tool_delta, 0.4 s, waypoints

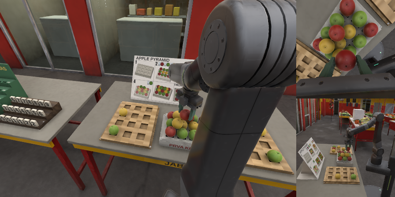R 181 455 499, 1 100 2, 56 1 -83, 55. Base. Camera 626, 0 59 81, 100 0 0

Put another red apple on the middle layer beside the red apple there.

R526517522499498500497 B500500500
